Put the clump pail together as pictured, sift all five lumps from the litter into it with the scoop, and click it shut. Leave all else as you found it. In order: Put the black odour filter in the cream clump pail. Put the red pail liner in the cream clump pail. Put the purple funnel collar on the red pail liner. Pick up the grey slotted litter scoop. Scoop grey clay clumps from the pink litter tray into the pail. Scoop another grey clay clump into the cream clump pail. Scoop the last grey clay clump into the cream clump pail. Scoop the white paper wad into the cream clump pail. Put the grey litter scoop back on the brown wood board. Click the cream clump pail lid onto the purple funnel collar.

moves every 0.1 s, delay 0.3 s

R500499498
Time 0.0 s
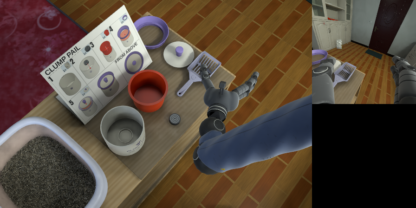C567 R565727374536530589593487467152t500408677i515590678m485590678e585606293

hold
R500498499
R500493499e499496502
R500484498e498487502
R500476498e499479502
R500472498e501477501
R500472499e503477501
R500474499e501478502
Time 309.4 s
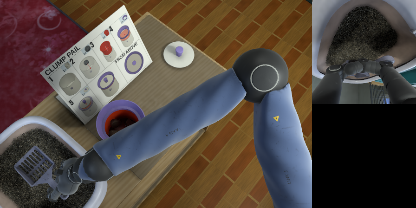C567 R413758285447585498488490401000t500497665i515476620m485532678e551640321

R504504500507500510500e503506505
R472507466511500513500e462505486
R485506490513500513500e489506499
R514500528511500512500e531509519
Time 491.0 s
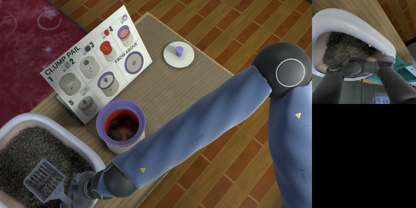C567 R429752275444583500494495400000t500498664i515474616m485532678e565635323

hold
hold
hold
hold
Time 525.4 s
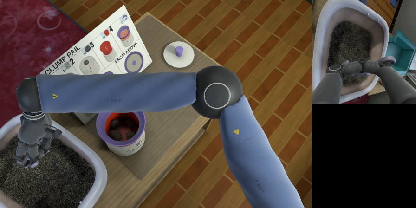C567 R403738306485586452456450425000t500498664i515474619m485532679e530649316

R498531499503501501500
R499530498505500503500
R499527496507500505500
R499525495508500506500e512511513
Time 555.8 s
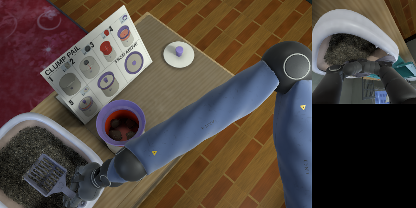C567 R431752281440579495497492400000t500498664i515474619m485532679e575645331

R518497518e524507510
R482497470e466497489
R479500471e469496490
R512501519e527506510
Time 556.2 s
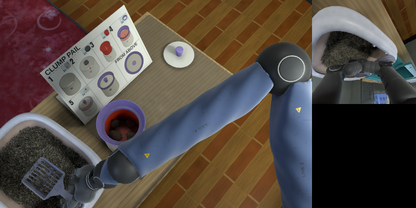C567 R431752280442581493498490401000t500498664i515474619m485532679e574644330

hold
R499497494
R478499468500500500500
R487500484e486498495
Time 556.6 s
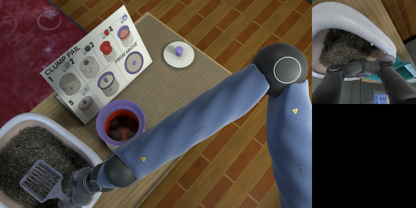C567 R431752281442581494498491400000t500498664i515474619m485532679e574644330

R505498507e513501504
R511497510
hold
hold
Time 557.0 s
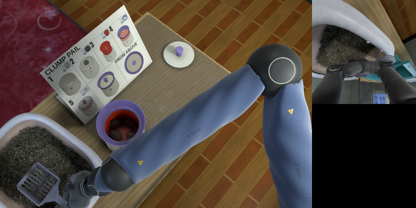C567 R427752275442582494498491400000t500498664i515474619m485532679e568643328

hold
hold
hold
hold
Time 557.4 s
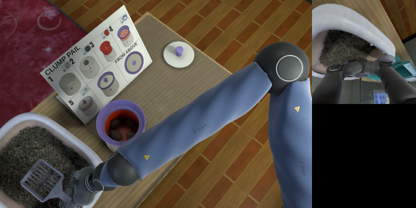C567 R428752276442581493498490400000t500498664i515474619m485532679e569643329

hold
hold
hold
hold
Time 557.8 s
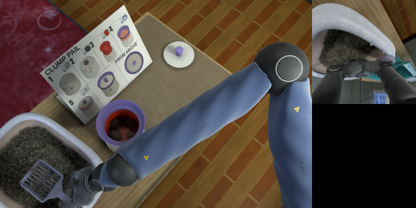C567 R428752277442581493498490400000t500498664i515474619m485532679e569643329

hold
hold
hold
hold
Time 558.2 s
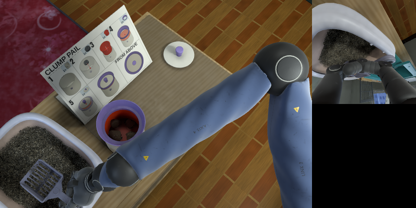C567 R428752276442581493498490400000t500498664i515474619m485532679e569643329

hold
hold
hold
hold
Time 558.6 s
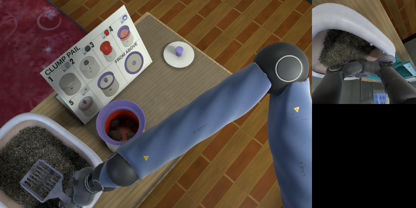C567 R428752276442581493498490400000t500498664i515474619m485532679e569643329

hold
hold
hold
hold
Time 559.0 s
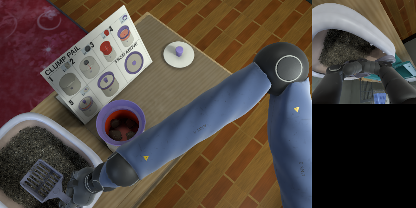C567 R428752276442581493498490400000t500498664i515474619m485532679e569643329

hold
hold
hold
hold
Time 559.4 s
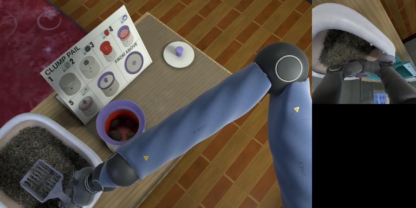C567 R428752276442581493498490400000t500498664i515474619m485532679e569643329

hold
hold
hold
hold
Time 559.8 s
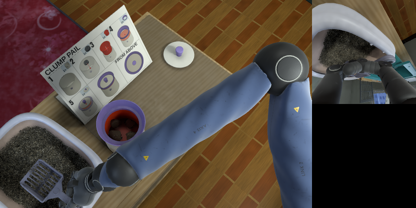C567 R428752276442581493498490400000t500498664i515474619m485532679e569643329

hold
hold
hold
hold
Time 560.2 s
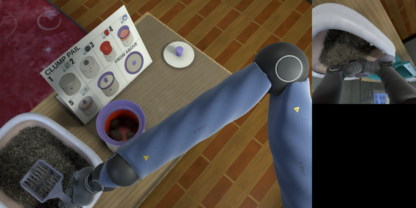C567 R428752276442581493498490400000t500498664i515474619m485532679e569643329

hold
hold
hold
hold
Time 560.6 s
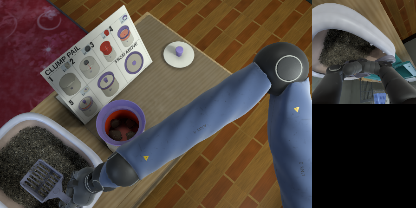C567 R428752276442581493498490400000t500498664i515474619m485532679e569643329

hold
hold
hold
hold
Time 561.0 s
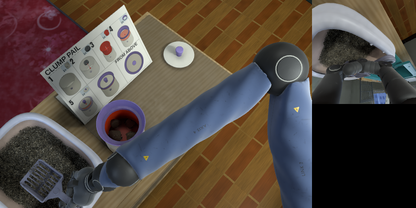C567 R428752276442581493498490400000t500498664i515474619m485532679e569643329

hold
hold
hold
hold
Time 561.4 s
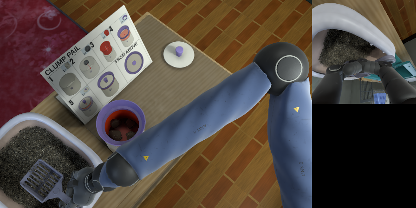C567 R428752276442581493498490400000t500498664i515474619m485532679e569643329

hold
hold
hold
hold
